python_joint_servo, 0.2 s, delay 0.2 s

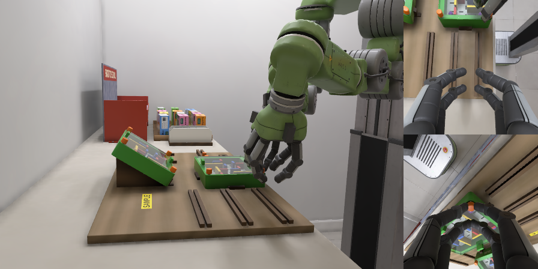R joints -57 17 37 57 104 149 125, 405 183 72, 18 -17 -97, 70 71 1, 7, tips 18 -10 145, 18 13 145, -18 5 145, -18 -5 145. L joints 38 -6 90 16 85 -152 32, 445 377 108, 0 -42 -91, -100 0 -1, 16, tips 18 16 146, 18 -16 146, -18 -16 146, -18 15 147. Torso joints 761. Base. Camera 682 1002 277, -15 -98 -15, -99 15 2
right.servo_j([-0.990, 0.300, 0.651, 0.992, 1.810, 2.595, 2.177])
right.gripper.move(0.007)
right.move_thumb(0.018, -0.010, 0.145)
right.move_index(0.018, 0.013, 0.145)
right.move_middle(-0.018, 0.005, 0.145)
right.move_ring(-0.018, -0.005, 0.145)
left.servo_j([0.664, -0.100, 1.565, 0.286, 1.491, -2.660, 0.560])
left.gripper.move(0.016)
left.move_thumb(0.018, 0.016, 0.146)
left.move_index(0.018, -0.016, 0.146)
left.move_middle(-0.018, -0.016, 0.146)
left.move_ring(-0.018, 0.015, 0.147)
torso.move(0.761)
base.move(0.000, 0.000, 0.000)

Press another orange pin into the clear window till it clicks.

right.servo_j([-0.995, 0.305, 0.653, 0.983, 1.797, 2.600, 2.175])
right.gripper.move(0.010)
right.move_thumb(0.018, -0.013, 0.145)
right.move_index(0.018, 0.014, 0.145)
right.move_middle(-0.018, 0.007, 0.145)
right.move_ring(-0.018, -0.007, 0.146)
left.servo_j([0.664, -0.106, 1.571, 0.287, 1.492, -2.662, 0.561])
left.gripper.move(0.015)
left.move_ring(-0.018, 0.015, 0.146)
